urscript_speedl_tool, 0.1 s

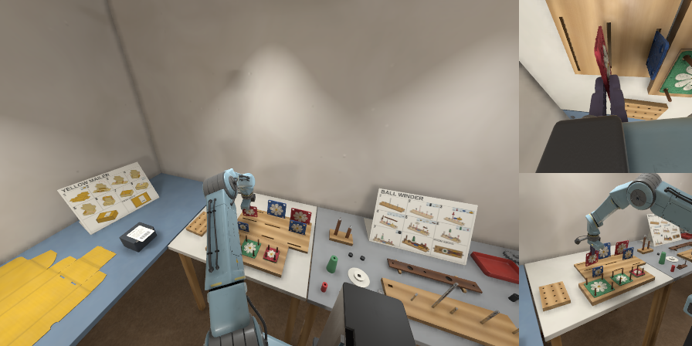R -64 684 798, 5 99 14, -19 15 -97, 6. Base. Camera 817, 0 50 87, 100 0 0

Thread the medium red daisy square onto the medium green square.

speedl(in_tool([0.017, 0.028, -0.072, 0.53, 0.09, -1.37]), a=5)
rq_move(255)
set_base([0.000, 0.000, 0.00])
